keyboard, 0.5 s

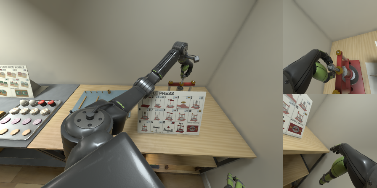R 353 576 27, 46 81 36, 64 -58 50, 96, tips 15 -12 123, 21 106 124, 4 106 125, -13 107 122, -28 104 102. L 305 360 585, 0 100 1, -86 0 -51, 28, tips 17 -26 124, 23 -68 125, 6 -70 125, -10 -40 63, -21 -40 57. Base. Head 51 43. Camera 647, 0 68 74, 100 0 0

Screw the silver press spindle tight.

L> d1 s1 q58 x8 thumb -2 -2 0 index 0 3 0 middle 0 5 0 ring 0 0 4 little 0 1 3
